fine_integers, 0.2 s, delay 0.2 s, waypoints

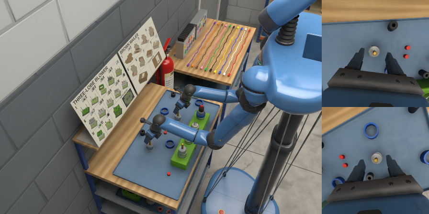R 533 -100 108, 33 -8 -94, -24 -97 0, 62. L 599 196 107, 33 -9 -94, -25 -97 0, 62. Base. Camera 41 1214 1557, 30 -63 -71, -91 -41 -2
53268,-10011,10799,30288,-3749,5386,6179,59850,19590,10712,30268,-3825,5370,6223,0,0,0

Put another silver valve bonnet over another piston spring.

53210,-9980,10817,30334,-3607,5332,6179,59888,19589,7187,30259,-3816,5352,6223,32,-42,3
